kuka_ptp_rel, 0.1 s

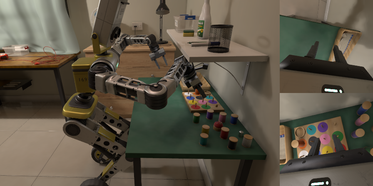R joints 84 35 -74 99 56 -86 61, 568 -140 797, 57 -1 -82, -1 -100 0, 42. L joints 134 76 -118 127 -91 78 -43, 408 294 830, 42 -3 -91, 90 -6 42, 49. Torso joints 175. Base. Camera 246 -1012 1212, -1 91 -42, 100 0 -3

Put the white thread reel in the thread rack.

R: PTP_REL {A1 -0.55, A2 2.60, A3 0.72, A4 0.05, A5 0.65, A6 1.14, A7 -2.32}
